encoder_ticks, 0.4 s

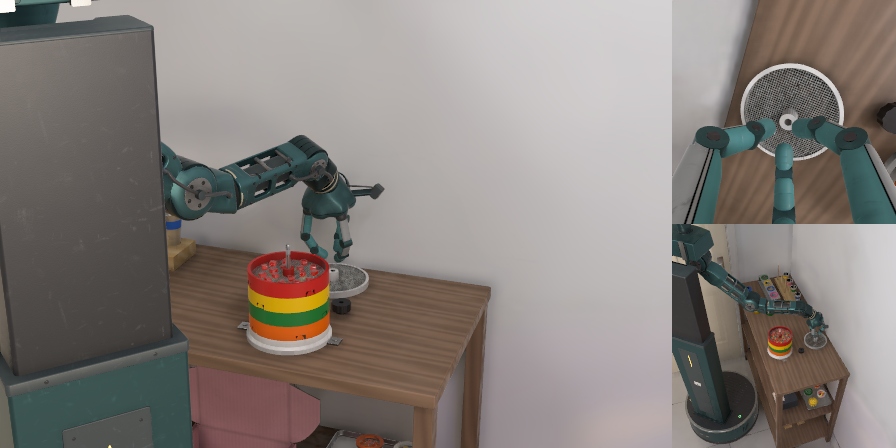R joints 76 40 55 19 -48 155, 266 -588 68, 9 -14 -99, -53 83 -17, 20, tips 0 -19 152, 16 9 152, -16 9 152. Torso joints 748. Base. Camera -1288 316 830, 80 -47 -37, -50 -86 0
2909,2507,2671,2262,1500,3814,20,0,-19,152,16,9,152,-16,9,152,748,0,0,2048

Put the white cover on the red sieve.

2909,2508,2654,2266,1514,3809,21,0,-21,152,18,10,152,-18,10,153,749,0,0,2048
